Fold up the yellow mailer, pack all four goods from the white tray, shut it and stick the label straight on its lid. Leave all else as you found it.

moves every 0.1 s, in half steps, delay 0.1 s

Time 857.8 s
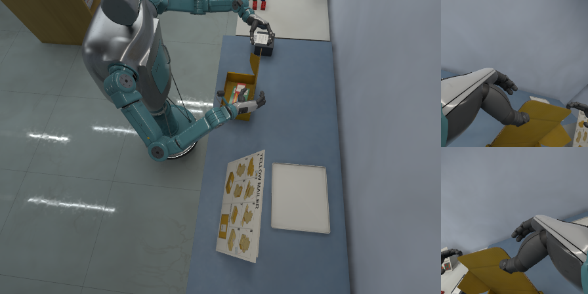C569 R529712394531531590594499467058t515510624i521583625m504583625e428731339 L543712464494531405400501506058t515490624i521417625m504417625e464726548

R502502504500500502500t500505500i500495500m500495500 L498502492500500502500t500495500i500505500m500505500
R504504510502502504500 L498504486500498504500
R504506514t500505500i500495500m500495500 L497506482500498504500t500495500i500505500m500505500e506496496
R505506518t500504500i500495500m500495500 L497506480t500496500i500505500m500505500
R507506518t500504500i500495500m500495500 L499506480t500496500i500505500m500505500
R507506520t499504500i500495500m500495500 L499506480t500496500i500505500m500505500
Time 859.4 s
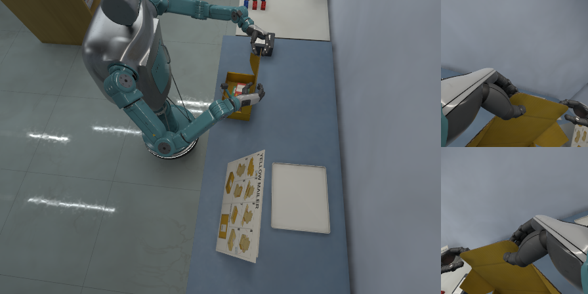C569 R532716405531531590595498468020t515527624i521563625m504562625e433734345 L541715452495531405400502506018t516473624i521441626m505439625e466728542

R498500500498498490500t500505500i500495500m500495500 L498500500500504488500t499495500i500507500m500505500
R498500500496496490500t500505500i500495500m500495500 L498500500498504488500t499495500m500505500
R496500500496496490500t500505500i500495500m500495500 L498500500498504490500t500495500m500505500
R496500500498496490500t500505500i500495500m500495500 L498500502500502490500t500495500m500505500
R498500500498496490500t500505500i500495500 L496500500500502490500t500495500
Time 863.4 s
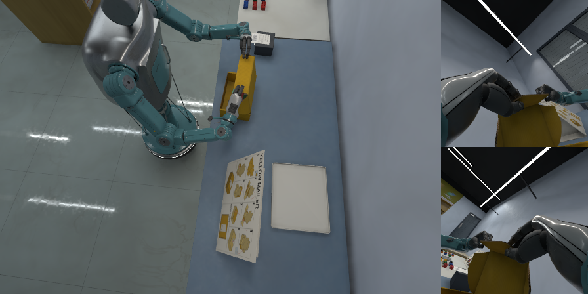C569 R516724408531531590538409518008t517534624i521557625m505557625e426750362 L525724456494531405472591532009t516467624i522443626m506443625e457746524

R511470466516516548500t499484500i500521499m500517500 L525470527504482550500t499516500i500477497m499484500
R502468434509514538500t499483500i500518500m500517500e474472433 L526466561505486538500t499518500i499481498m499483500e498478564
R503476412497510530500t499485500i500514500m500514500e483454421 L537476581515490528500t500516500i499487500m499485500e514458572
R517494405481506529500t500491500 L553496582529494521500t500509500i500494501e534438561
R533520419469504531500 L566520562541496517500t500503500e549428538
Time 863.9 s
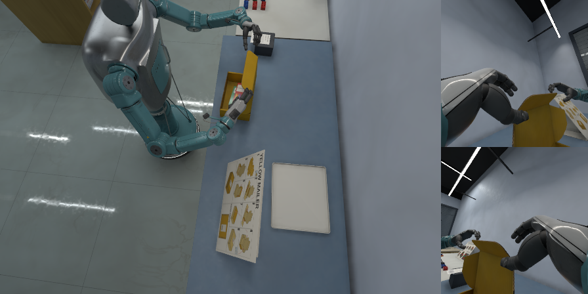C569 R518719391529541587568428511055t515512624i521582625m505582625e422741345 L534719471494541409441572537057t515490624i521416625m504418625e459738539

R548542442463502535500 L569540532549498516500
R551552470463502533500 L560552506547498514500
R548550492467502527500 L546552488540498513500
R534538505477502517500 L527538483528498507500
R516518505488502506500 L514518490
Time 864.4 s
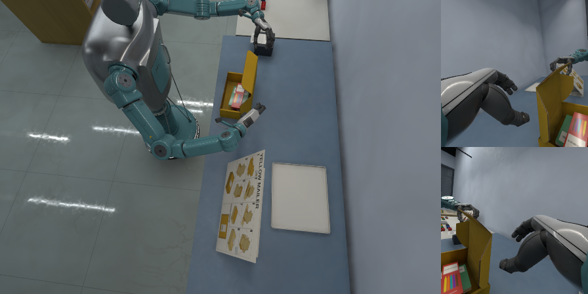C569 R530731383516569570584453527058t515510624i521583625m505583625e434727340 L548731473488569429433547557058t515490624i521416625m504417625e471724538

L504504498504498500500
hold
R500500500500500500500
hold
R500502504 L498502496
R497510520 L491510482
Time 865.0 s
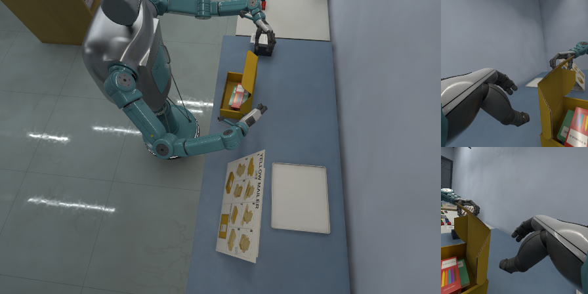C569 R530732383516571569585454528058t515510624i521583625m505583625e434727341 L548732473488571430432546558058t515490624i521416625m504417625e472724537

R495520538 L483520465
R494524550 L476526455500502500500
R492522552 L472522455
R488516546 L471514463
R485506539500502498500 L469508471
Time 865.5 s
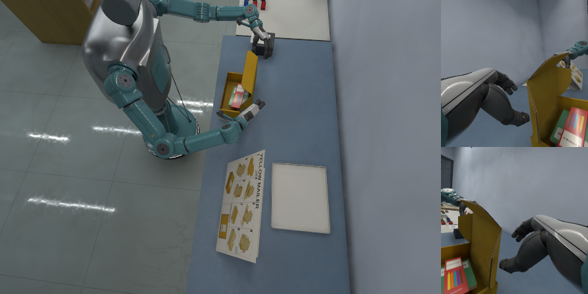C569 R529737394516571569585454528058t515510624i521583625m505583625e432732343 L543737464488571431433546558058t515490624i521416625m504417625e468729536

R483504537 L471504473500500498500
R485504537 L471504473t501500500
R487504534 L473504473498500498500
R487504532500500496500 L475504475498500498500t502500500e488510506
R479510525500500492500 L469510485498500492500e480514515
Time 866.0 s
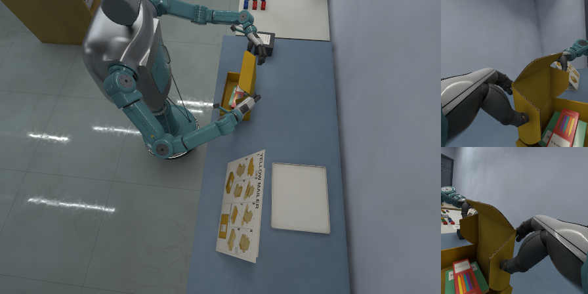C569 R525738403517571568584453527059t514510624i521583625m505583625e430734343 L536738457489571430433547558058t514490624i521416625m504417625e465733538

R469518517498500488500 L466518499498500488500t503499500
R464524511498500486500 L462524505496500486500
R464526509498500486500t502501500 L464524505496500486500t503499500
R466528507498500486500 L466528505496500486500
R468530507497500484500i500499501 L468530505497500484500
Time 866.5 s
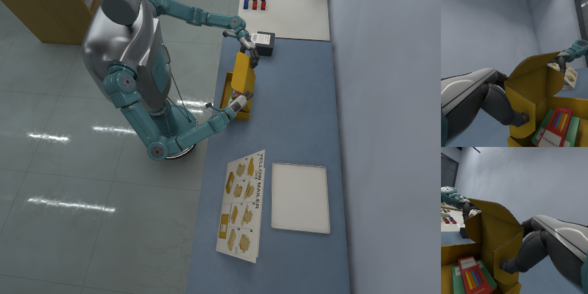C569 R517743406525570567578445528059t514510624i521584625m505583625e420739342 L527743457497570429439556557058t515490624i521416625m504417625e455740543

R470534507497500484500t502501501 L470534505497500484500i500501501
R474536505497500484500i500498501e464518503 L474536505495500484500
R478538505495500484500 L476538505495500484500t501500501i499502501
R480540503495500484500t502500500 L480540507497500484500
R482540501497500484500t500503499 L484540507497500484500i500502500
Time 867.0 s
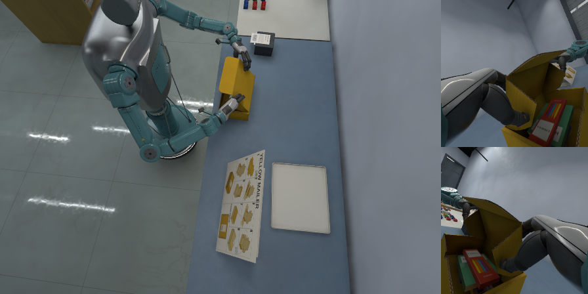C569 R511751407535568565570436530058t516511625i521584626m505583625e412743343 L521751458507568427447565555058t516490624i521416626m504417625e447746544

R484538501498500486500t500506499i500497499m500498500 L488538506498500486500t500498500i500499500
R490524500498500490500 L492526504498500492500t500493499i500502499m500502500
R498510500t500505500i500495499m500497500
Rt501505500i500494500m500497500 Li500504499m500502500
Lt500495500i500505500m500503500
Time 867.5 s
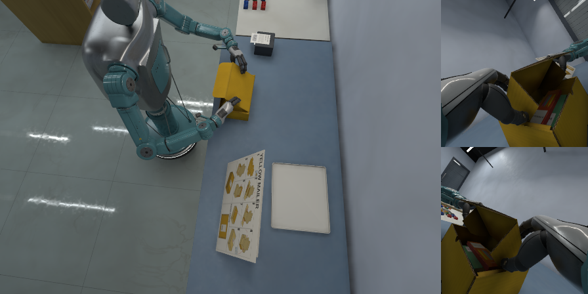C569 R508758407542565564563429531053t515514624i521584625m505581625e406749348 L518758459513565425454571554054t515486624i521415625m504418625e440750542

Rm500497500 Li500505500m500503500
Rt501502500i499496500m500499500 Li500505500m500503500
Rt501501500 Lt501495500i500505500m500503500
Ri499498500 Lt502496500i500504500m500502500
Rt501500500i500498500m499500500 L504500504502506506500t502498500i500503500m500501500
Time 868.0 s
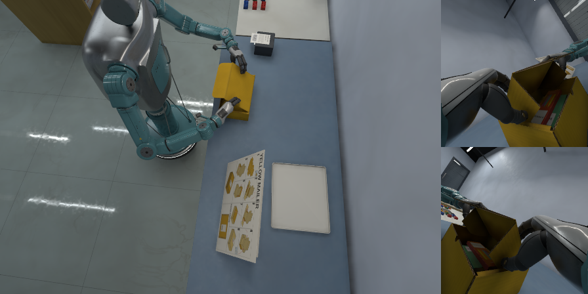C569 R508758407541565564563429531051t515515624i521583625m505579625e406749348 L518758459513565425454571554050t515484624i521417625m504421625e441750542

L510502512507514518500t501500500i500502500
Rt501500500i500499500m500501500 L515504520509520526500t501500500
L515506522511524528500t501500500i500501500
R500492492 L519512515509520522500t500500499m500501500
R499476474 L526522505506510512500t499505500i500499500m500496500
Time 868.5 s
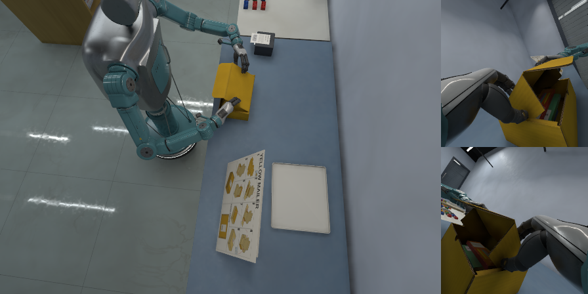C569 R508758407541565563563429531053t515513624i521583625m504580625e406748347 L521758463490570429452558565051t516484625i521417625m504420625e452743541

R499462462500502504500t500497500i500501500m500503500 L532528495502502504500m500496500
R497472472 L522520493
Lt500502500i500502500m500498500
Rt500498500 Lt500501500m500499500
R500500500 L500500500500500500500m500501500
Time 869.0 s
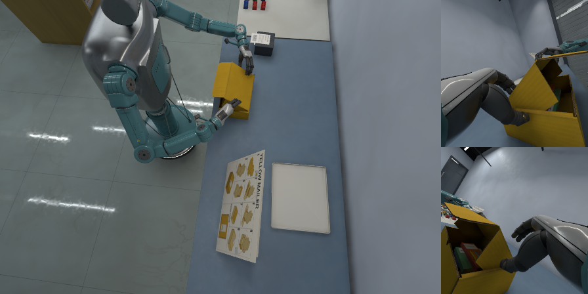C569 R507752401541566563565430531057t515511624i521583625m504583625e405745343 L525762463486570430451556567059t515489625i521415625m504415625e456742537

R500488492500502504500 L508506498i499503500
R497470482500506510500 L516514495
R495458482499512518500 L516514495502500500500i499504500
R492456494499516526500e507450456
R490454504499518530500e508482486 L502504500
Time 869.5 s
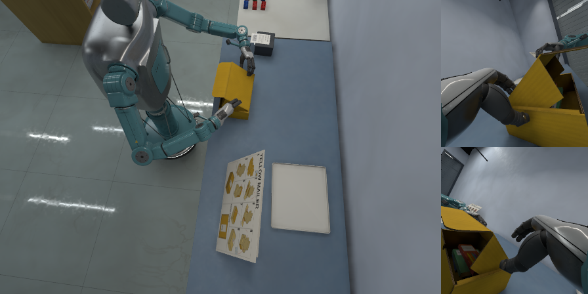C569 R507747399539569561571436528058t515510624i521583625m504583625e406738336 L528764462486570430451556567059t515490625i521415625m504416625e458742534

R490448506501522536500e518504507
R490438504499528542500e538502511 L500504500
R488432504500532548500 Li500504500
R488430506500536550500
R493444524500532546500
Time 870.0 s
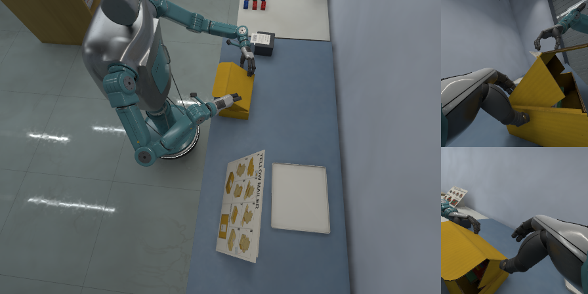C569 R503733400525581553593464510058t515510624i521583625m504583625e414735336 L528764462486571431452556567059t515490625i521416625m504416625e458742534

R502468554497524538500
R507490578497516528500 Li500505501
R511506588499510518500
R511514588500508512500
R511516590500508510500
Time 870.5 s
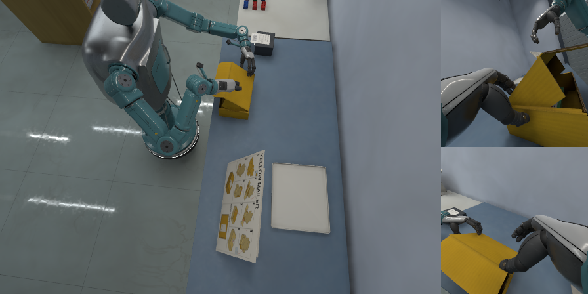C569 R503726417509587549599495490058t515510624i521583625m504583625e441732351 L528764462486571431451556567059t515490625i521416626m504416625e458742534

R513516590500506510500
R513516590498506510500 Li500505499
R513516588498508510500
R513516590500508510500e540484567
R511514584500506510500e540466547 Li499505500
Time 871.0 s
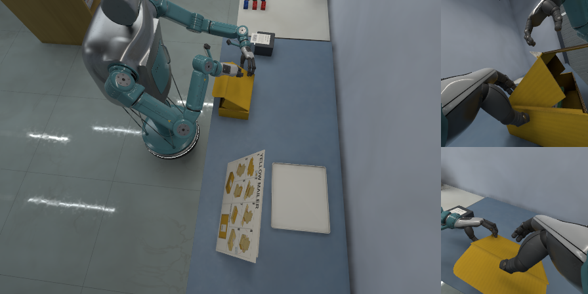C569 R506730440504588548598505483058t515510624i521583625m504583625e453731371 L528764462486571431451556567058t515490625i522416625m504416625e458742534

R510512572500504508500e537456531 Li499505500
R508508550500504506500e527464519
R503504524e512482510
hold
hold
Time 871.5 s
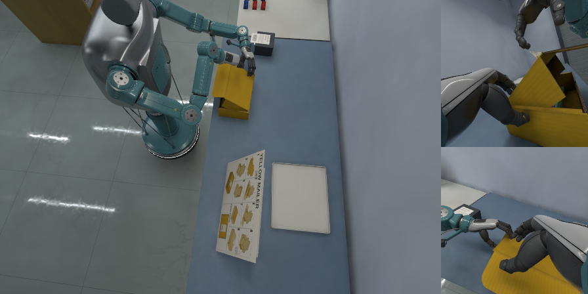C569 R508733454500588547597510480058t515510624i521583625m504583625e459723376 L528764462486571431451556567059t515490625i521416625m504416625e458742534

hold
R492522504500498492500
R482544509497498484500 Li500506500
R478552509498498486500
R484546509498498490500 L502504500500498502500
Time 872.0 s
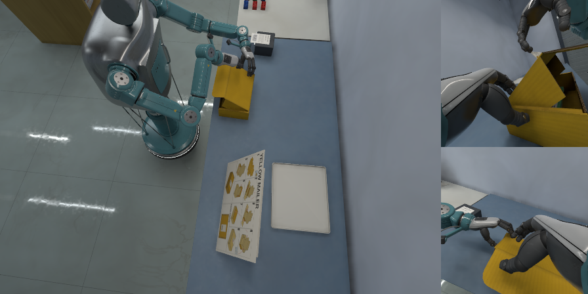C569 R506738455506588547598503481058t515510624i521583625m504583625e456729374 L528764462486571431451556567058t515490625i521416625m504416625e458742534

R492538504497500484500 L520506501502494506500
R496528502495500476500 L540510501502490510500
R498516502495500482500 L552512500502488510500
L550516498502488510500i500498500
R500502500 L532528499502490506500i500496500
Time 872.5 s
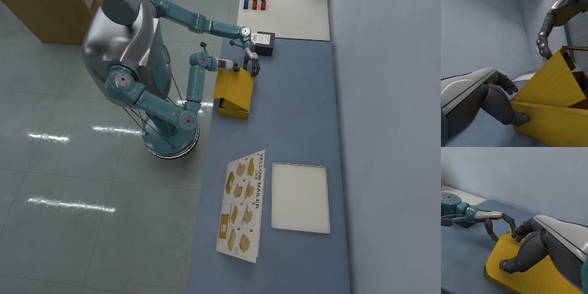C569 R504745455518588544598489481058t515510624i521583625m504583625e452733373 L535766462486570430444553564056t515490625i521422625m504416625e463739530

R500504500500500498500t500501500 L510540498i500495500
R504512500497500484500 L498546498
R510522498495500472500e486512486 L494544498
R520530495495500474500e488510486 L496528498
R530532493497500484500
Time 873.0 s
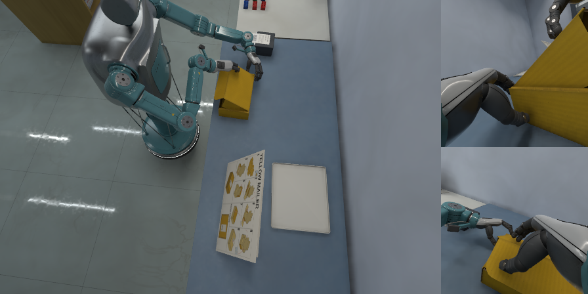C569 R506748455529586542596477482059t516509624i521583625m504583625e450735371 L538777462487570430440551562058t515490625i521417625m504416625e465738523

R530534493498500488500t499503500
R524536495498500488500
R510538498497502484500t498505500 Li501503500
R498536498495502480500t498506500
R490534500495502480500t498507500 Li501504500
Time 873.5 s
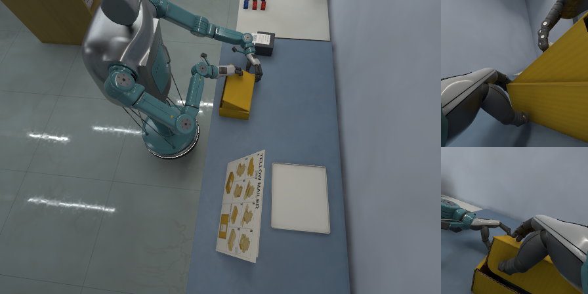C569 R510757454539583540592465482061t516507624i521583625m504583625e446739370 L538777462487571430440550562059t515490625i521415625m504416625e465738523

R486530500497500484500t497507500
R484516499498500502500t497507500 Li500505500
R482500497501502522500t497507500e510490498
R480496495501504534500t497506500m499494500
R478500495501502536500m499491500
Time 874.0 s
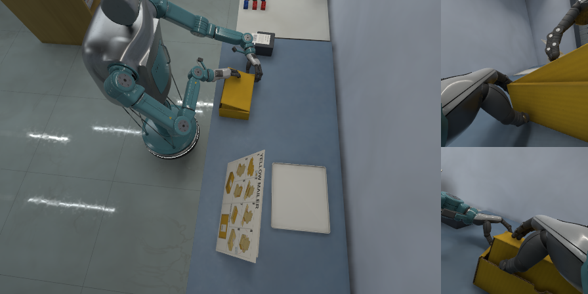C569 R507760454541582539591463483061t515510624i521583625m505590625e444741370 L538777462487571430440550562058t515490624i521417625m504416625e465739523

R480510495499502536500m498490500 Li501500500
R484516497497500536500t502497500m499492500 Li500498500
R486522498497500534500t502496500
R490522500497502528500t502496500
R494514500499502516500 Li500499500
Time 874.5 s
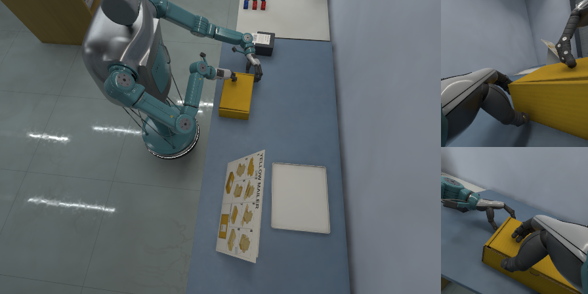C569 R501764453511592537598495481055t515512624i521583625m504581625e447738373 L538777462487571430440550562058t515490625i521418625m504416625e465739523

hold
Rt500499500m499498500 L500500500500500502500
Rm499498500
hold
R498498500t500505500i500495500m500494500e506492498 L506494508t500495500i500506500m500506500
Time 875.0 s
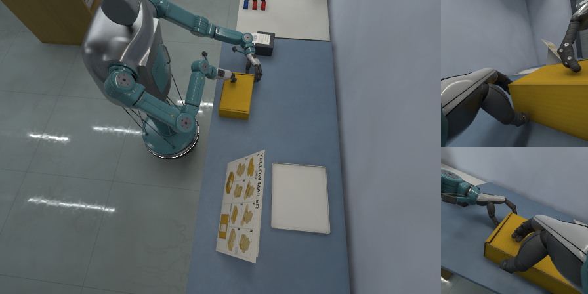C569 R500764453509593537598499481057t515511624i521583625m504582625e448738373 L538777462486571430440550562058t515490625i521417625m504416625e465738523

R500476500m500495500 L517480521t500489500i500511500m500511500
R504454488498494500500t500505500i500495500m500495500 L519460533t500488500i500512500m500512500
R505442470494484494500t500504500i500495500m500495500 L515440540t500490500i500505500m500505500
R506448444488474488500t500504500i500495500 L505426538500498498500t500497500i500504500m500505500
R505460424483464483500t500504500i500495500m500496500 L495416534500496494500t500497500e478500567
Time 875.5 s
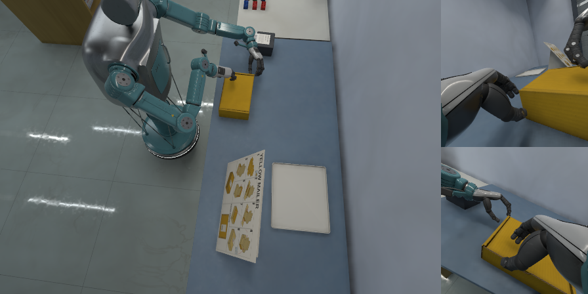C569 R501756450507593535599497486046t515516624i521577625m504576625e450734370 L541769468486571430440550562035t515478625i521428625m504428625e467735527

R505468412481458481500t500504500i500495500m500496500 L487418526501488484500t501493498i500506499m500504499e460508573
R505470408481456481500t500504500i500495500m500496500 L484428515501476472500t500498500i500501500m500501500
R505470408481456481500t500504500i500495500m500496500 L484440505501470462500
R505472408481456481500t500504500i500495500m500496500 L484452499503468460500
R507472408481456481500t500505500i500495500m500496500e447436416 L488460496503466458500t500501500
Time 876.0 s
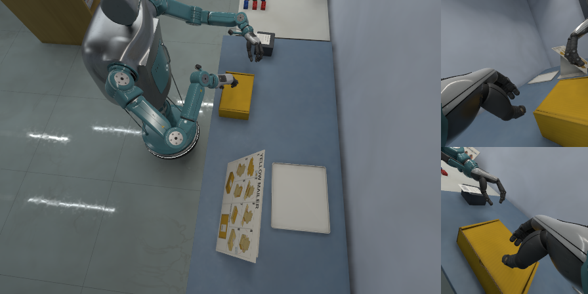C569 R502746425514597522594480528031t515522624i521568625m504569625e440719340 L539748474516572432442562553029t515475624i521431625m504431625e453740546

R507472410481456483500t500505500i500495500m500496500 L486462494501466458500
R505474418483462485500t500505500i500495500m500496500 L486462494501468460500
R504480432486468486500t500505500i500495500m500496500 L486464492501470460500
R503488456490478490500t500505500i500495500m500496500 L490472494501476470500
R503496480t500505500i500495500m500496500 L496488498499488484500
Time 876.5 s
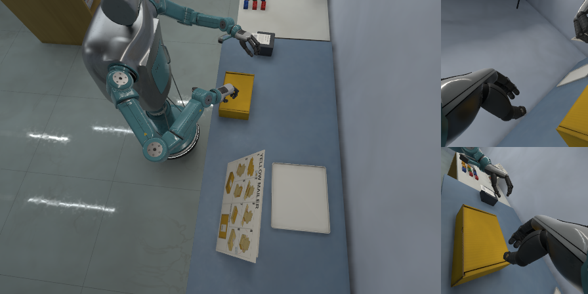C569 R504740405522597514576474559019t516529625i521562626m504563625e429708328 L538739473555561443453579540029t515475624i521431625m504431625e443745549

R502500496t500505500i500494500m500496500
Rt500505500i500494500m500495500
Rt499505500i500494500m500495500
Rt499505500i500495500m500495500
Rt500505500m500495500 L500500504500498500500
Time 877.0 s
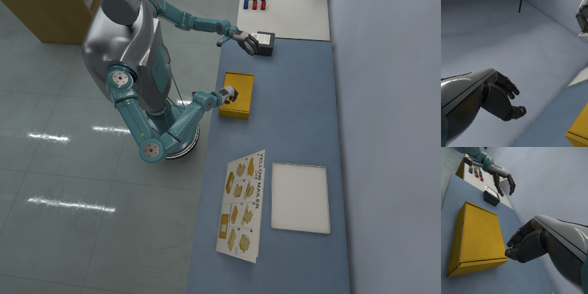C569 R504739402523596513573474563002t515537625i521553626m504555625e428706327 L537737473562557446457582537029t515475624i521431625m504431625e440748546

Rt500505500m500496500 L495506528500492498500
Rt501505498i500496498m500499499 L486514558500486496500
Rt502516494i499490496m500496498 L479520589498480494500
Rt501510497i500494498m500498499 L476524609496474492500
Rt501505499i500499500m500500501 L474526619496470492500
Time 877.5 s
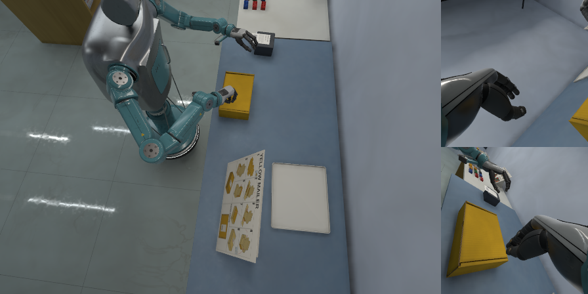C569 R504739402523596513573474563000t515540624i521548625m504551624e428706327 L535739484568555452456584532029t515475624i521431625m504431625e432749551

Rt501504499m500501501 L474528623496470492500
Rt501503498i500500499 L474528623496470492500
Rt501503499 L476530623496470492500
Rt501503499 L480538617496470492500
Rt501504499 L487548604496472492500
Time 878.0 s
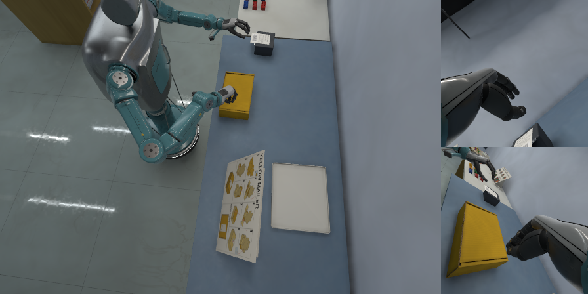C569 R504739403523596513573474563000t514540624i521549625m504551625e428706327 L528747520584547472456588516029t515475624i521431625m504431625e409745562

Rt501504499 L506566570498480494500e500490510
L523580533500490498500
L528580509
L524566499500498500500
L514536498
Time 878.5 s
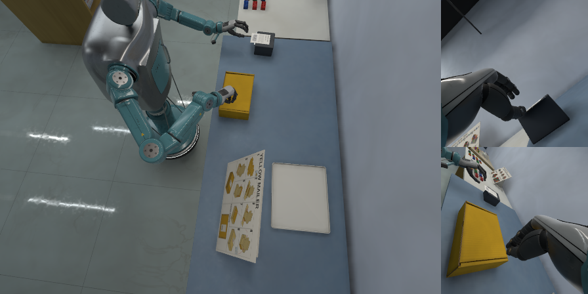C569 R504739403523596513573474563000t514540624i521548625m504551625e428706327 L531763533588544481457590509029t515475624i521431625m504431625e413744563

Rt501503499i500501500 L506512498
hold
hold
hold
hold
L514502498t500495500i500505500m500505500
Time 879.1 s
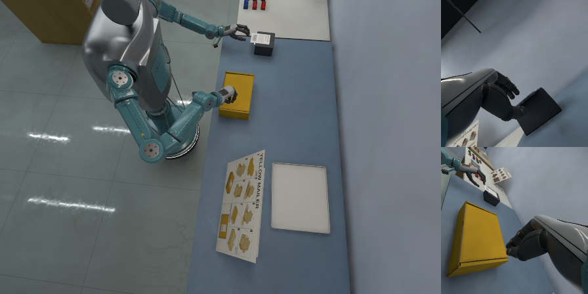C569 R504739403523596513573474563000t514539624i521548625m504551625e428706327 L533768532588544482457590509029t515475624i521431625m504431625e416745561

L528502493500498500500
L534500491i500505500m500505500
Rt501504499 L532500493t500496500i500505500m500505500
Rt501504498 L530498495t500496500i500505500m500505500
L526498495t500496500i500505500m500505500
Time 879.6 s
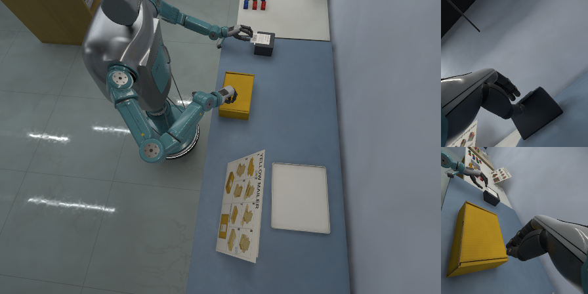C569 R504739402523596513573474563000t514539624i521548625m504551625e428706327 L540768531588544482457590508017t515470624i521438626m504438625e423747558

Ri501502500 L516500497t500496500i500506500m500505500
L506500498t500496500i500506500m500505500
Lt500496500i500506500m500505500
Rt500503499i500502500 Lt500496500i500506500m500505500
Ri500502500 Lt499496500m500505500
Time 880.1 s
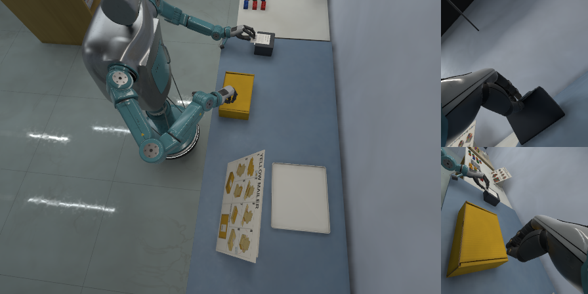C569 R504739403523596513573474563000t514540624i522548625m504551625e428706327 L543768530588544482457590508003t516464624i521446626m504445626e424747557

Lt499495500i500501499m500501500
Rt501503499 Lt500498499i500504498m500502499
Lt501493498i499507498m500503498
Lt501488496i499509497m500505498
Lt501485494i499510496m500505497
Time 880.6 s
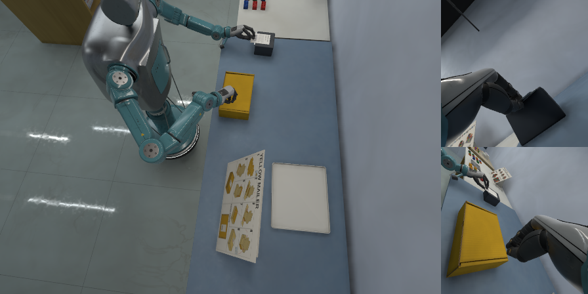C569 R504739402523596513573474563000t514539624i521548625m504551625e428706327 L543767530588543482457590508000t515463625i521449626m504448625e424747557

Lt501486495
L500494500
L500478500t501489496
L500462500m501504498
L498452502
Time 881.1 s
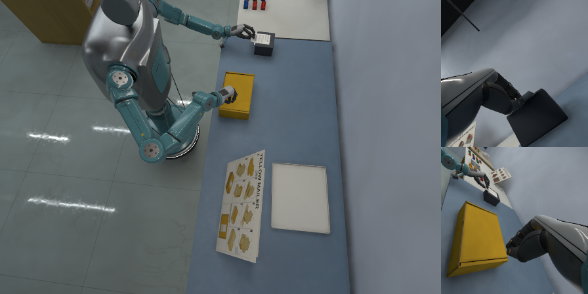C569 R504739403523596513573474563000t514539624i521548625m504551625e428706327 L543764530588544482457590508000t515460624i521449626m504449625e423747558

L496448502
L498446500
L500438500
L502422500
L500416500
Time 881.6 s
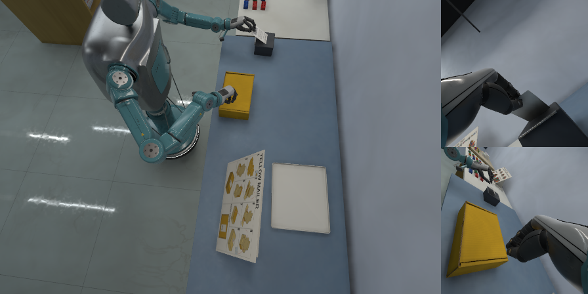C569 R504739403523596513573474563000t514539624i521548625m504551625e428706327 L543749530588544482457590509000t515460624i521450626m505449625e420748557

L500424500
L500446500
L500474500
hold
hold
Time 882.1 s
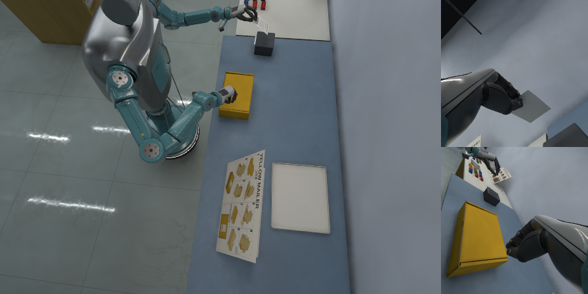C569 R504739402523596513573474563000t514539624i521548625m504551625e428706327 L543735530588544482457590509000t515460624i521450626m505449625e421751552

hold
B500499500
B499492502
B496480506
B493466511
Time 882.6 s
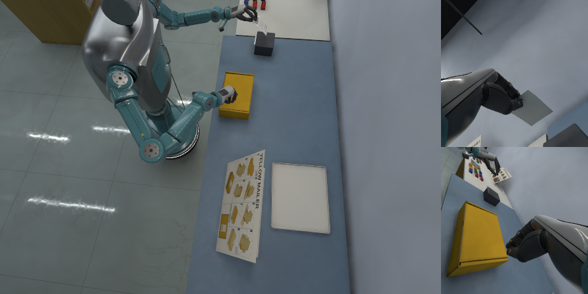C569 R504739401523596513573474563000t514539624i521548625m504551625e428706323 L542736529588544483457590508000t515460624i521450626m505449625e419751549

B492454515
B491446517
B490443518
B490443518
Lt502489496m500503499 B490447516
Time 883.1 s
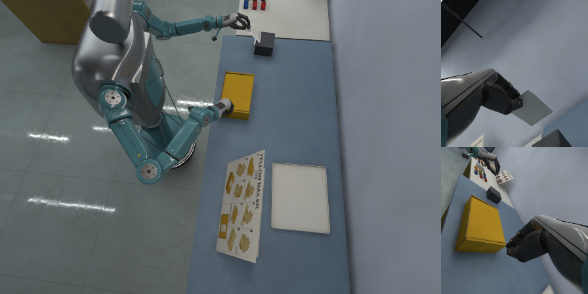C569 R499739382522596515569474568000t514539624i521548625m504551625e428706298 L529735512589544488457590506000t515460624i521450626m505449625e404751523

B492454514
B494465511
B496479507
hold
hold
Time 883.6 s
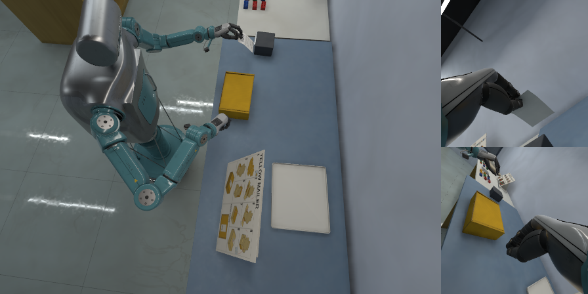C569 R496739367522596516566474570000t514539624i521548625m504551625e428706284 L520735498590544492456590504000t515460624i521450626m504448625e397751507

hold
hold
hold
hold
hold
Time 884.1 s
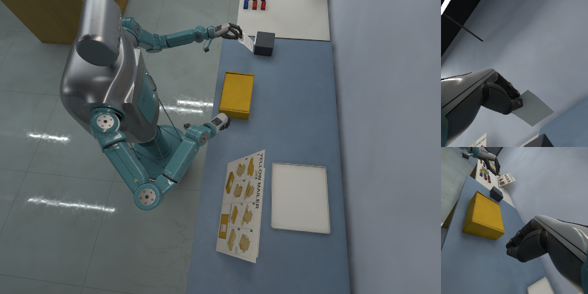C569 R496739368522596516566474570000t514539624i521548625m504551625e428706284 L520735499590544492456590504000t515460624i521450626m504448625e397751508

hold
hold
Rt501504499
Le499494508
hold
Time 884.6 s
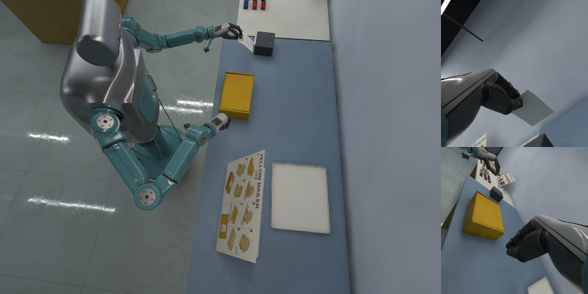C569 R496739368522596515566474570000t514539624i522548625m504551625e428706284 L520735499590544492456590504000t515460624i521450626m504448625e397750508

Ri500501500 Le499492512
hold
hold
Le499494508
Rt501503499
